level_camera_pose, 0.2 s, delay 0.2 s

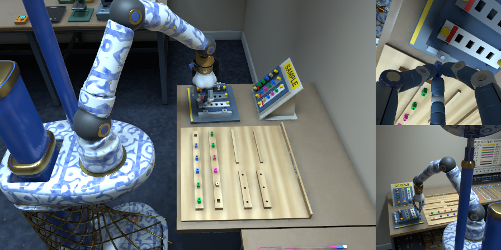R 59 852 980, 1 100 -1, 100 -1 4, 9, tips 0 -11 146, 11 6 147, -12 6 147. Base. Camera 962, -1 71 70, 100 1 0
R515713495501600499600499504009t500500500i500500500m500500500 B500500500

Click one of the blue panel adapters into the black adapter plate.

R522713518503600499600497505000t500505497i491496496m509496495
